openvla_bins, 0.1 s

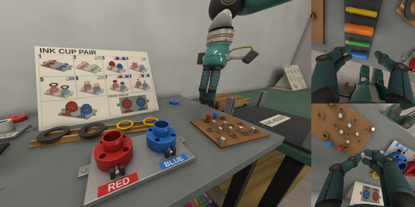R 158 -11 314, -3 96 29, -60 21 -77, 1, tips 0 -11 145, 12 10 147, -12 5 146. L -342 64 101, -2 95 33, 76 -20 62, 53, tips 0 36 146, 12 -35 146, -12 -35 146. Base. Head -23 20. Camera 209, 0 -94 -34

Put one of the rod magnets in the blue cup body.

110 128 122 128 129 128 0 128 128 128 128 128 128 128 128 128 128 128 128 128 128 128 108 128 128 128 128 128 128 128 128 128 128 128 128 128 128
